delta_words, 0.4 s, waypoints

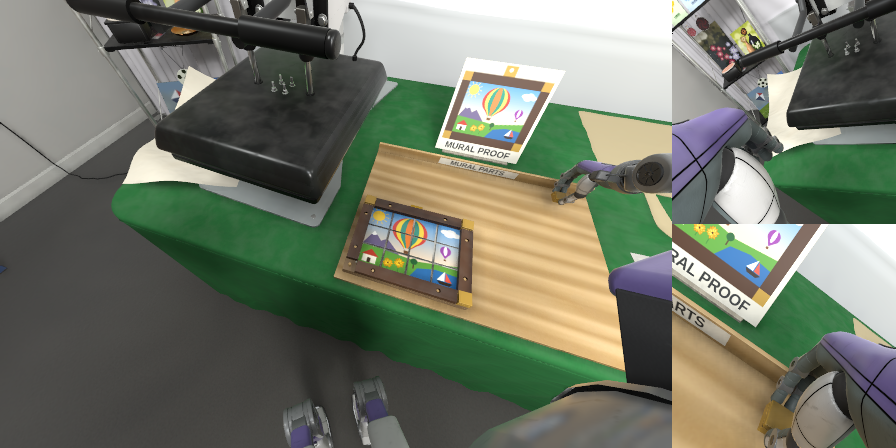R 590 476 401, 2 100 4, 31 -5 95, 22, tips 15 28 124, 24 65 125, 7 66 125, -10 41 59. L -303 112 120, 0 100 0, 28 0 -96, 96, tips 15 12 123, 21 -106 124, 4 -106 125, -13 -107 122. Base. Head -16 57. Camera 520, 0 84 55, 100 0 0

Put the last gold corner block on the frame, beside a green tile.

R left 37 up 19 near 12 tipaway 0 close 15t501513496i499493498m500494498r500501498 L right 0 B500500500
